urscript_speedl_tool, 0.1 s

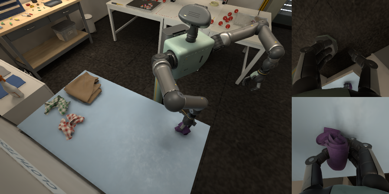R 296 992 452, -11 99 -10, 76 15 64, 19, tips 0 -23 144, 23 11 146, 0 13 146, -23 12 146. L 831 830 732, 0 100 0, 27 0 -96, 43, tips 0 31 145, 23 -30 146, 0 -30 147, -23 -30 147. Base. Camera 1824, 0 80 60, 100 0 0

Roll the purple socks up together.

speedl(in_tool([0.004, -0.007, 0.005, -0.33, 0.03, 0.00]), a=5) # right
rq_move(247) # right
set_thumb([0.000, 0.000, 0.000]) # right
set_index([0.000, 0.000, 0.000]) # right
set_middle([0.000, 0.000, 0.000]) # right
set_ring([0.000, 0.000, 0.000]) # right
speedl(in_tool([0.000, 0.000, 0.000, 0.00, 0.00, 0.00]), a=5) # left
rq_move(166) # left
set_thumb([0.000, 0.000, 0.000]) # left
set_index([0.000, 0.000, 0.000]) # left
set_middle([0.000, 0.000, 0.000]) # left
set_ring([0.000, 0.000, 0.000]) # left
set_base([0.000, 0.000, 0.00])
